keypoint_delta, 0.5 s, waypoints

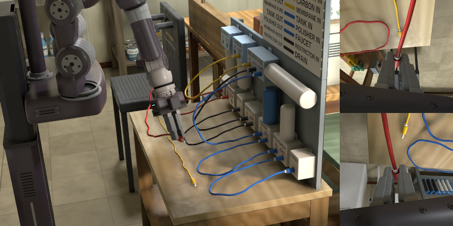R -22 729 1483, 23 91 -33, 83 -1 56, 12. L -105 728 1953, 6 92 39, -99 1 15, 12. Base. Camera 903, -3 40 91, 100 6 0

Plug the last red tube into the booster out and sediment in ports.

R479465674553502550519499550 L533445587550500495522500483 B500500500
